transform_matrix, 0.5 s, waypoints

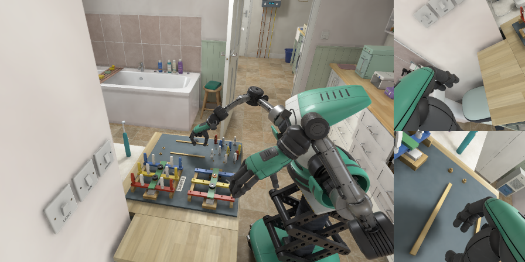R 555 -276 72, 0 0 -100, 95 -31 0, 38, tips 15 20 124, 24 73 125, 6 73 125, -10 41 66, -22 40 59. L 472 346 365, 0 0 -100, -100 0 0, 96, tips 15 12 123, 21 -106 124, 4 -106 125, -13 -107 122, -28 -104 102. Base. Camera 671 795 831, -8 -84 -53, -100 9 1
right matrix: 0.315 0.949 0.002 0.555 0.949 -0.315 0.003 -0.276 0.003 0.001 -1.000 0.072; gripper: 0.038; thumb: 0.015 0.020 0.124; index: 0.024 0.073 0.125; middle: 0.006 0.073 0.125; ring: -0.010 0.041 0.066; little: -0.022 0.040 0.059
left matrix: -0.001 -1.000 0.003 0.472 -1.000 0.000 -0.003 0.346 0.003 -0.003 -1.000 0.365; gripper: 0.096; thumb: 0.015 0.012 0.123; index: 0.021 -0.106 0.124; middle: 0.004 -0.106 0.125; ring: -0.013 -0.107 0.122; little: -0.028 -0.104 0.102
base: 0.000 0.000 0.000

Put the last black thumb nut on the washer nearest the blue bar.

right matrix: 0.438 0.899 -0.002 0.562 0.899 -0.438 0.000 -0.373 -0.001 -0.002 -1.000 0.056; index: 0.024 0.074 0.125; middle: 0.007 0.073 0.125
left matrix: 0.000 -1.000 -0.001 0.472 -1.000 0.000 0.001 0.347 -0.001 0.001 -1.000 0.366
